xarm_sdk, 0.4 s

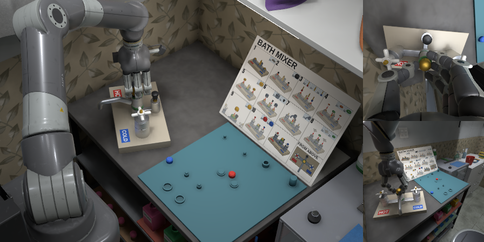R 571 403 140, 0 1 -100, -48 -88 -1, 26, tips 0 -22 175, 30 15 176, 0 27 179, -30 14 176. Base. Camera -219 -719 1343, 47 53 -71, 75 -66 0
arm.set_servo_cartesian([571.2, 403.5, 140.0, -179.5, 0.0, -28.4])
arm.set_gripper_position(145)
arm.move_thumb(0.0, -22.0, 175.2)
arm.move_index(30.3, 15.2, 176.0)
arm.move_middle(0.0, 27.3, 179.2)
arm.move_ring(-30.3, 14.2, 175.8)
base.move(0.0, 0.0, 0.0)

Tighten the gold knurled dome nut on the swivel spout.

arm.set_servo_cartesian([570.5, 402.6, 140.2, -179.6, 0.0, -21.0])
arm.set_gripper_position(200)
arm.move_thumb(0.0, -27.8, 175.5)
arm.move_index(30.3, 21.1, 176.0)
arm.move_middle(0.0, 32.6, 179.3)
arm.move_ring(-30.3, 20.2, 175.8)
